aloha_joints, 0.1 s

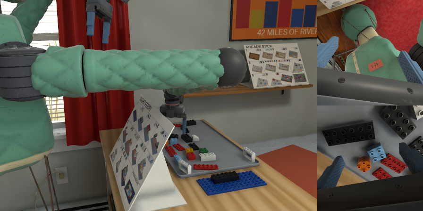R joints 91 29 -107 104 -94 73 39, 740 -14 862, 0 -1 -100, 60 -80 0, 100. L joints 142 22 -98 127 149 -65 42, 364 -90 1310, -21 -15 -97, -72 -65 26, 110. Torso joints 673. Base. Camera -42 -1020 1336, 55 79 -27, 82 -58 -2
[2.485, 0.390, -1.716, 2.222, 2.603, -1.141, 0.732, 1.00, 1.592, 0.511, -1.871, 1.815, -1.643, 1.276, 0.674, 0.91, 0.673, 0.000, 0.000, 0.000]

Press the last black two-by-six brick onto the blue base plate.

[2.485, 0.385, -1.719, 2.224, 2.602, -1.135, 0.733, 1.00, 1.575, 0.442, -1.866, 1.760, -1.642, 1.267, 0.743, 0.91, 0.675, 0.000, 0.000, 0.000]
